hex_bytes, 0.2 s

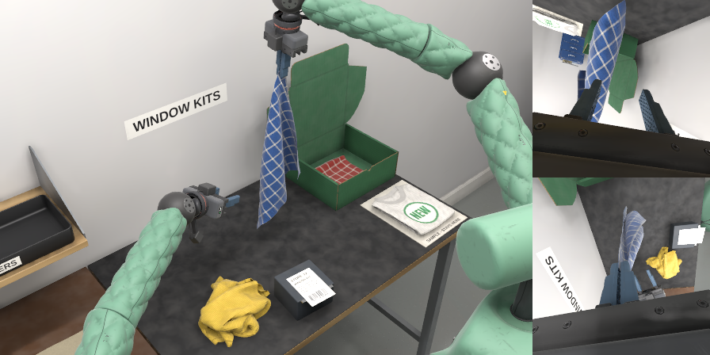R 30 672 1366, -8 99 10, 63 13 -76, 2. L -123 964 1231, 49 41 77, -85 0 53, 54. Base. Camera 1223, -1 59 81, 100 2 0

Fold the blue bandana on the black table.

800800800800800800FAF800800800800800800818800800800
